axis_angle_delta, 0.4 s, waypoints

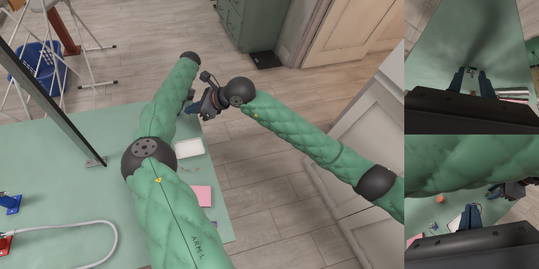R 849 335 143, 33 69 -64, 91 -42 0, 2. L 961 393 17, -41 40 -82, -70 -72 0, 34. Camera 367 365 702, 55 -9 -83, -14 -99 2

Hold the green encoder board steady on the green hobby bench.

right position: 0.0 0.0 0.0; gripper: 0.0
left position: 0.2 -0.1 0.0; rotation: 0.99 -0.12 -0.05 0.2; gripper: 2.5
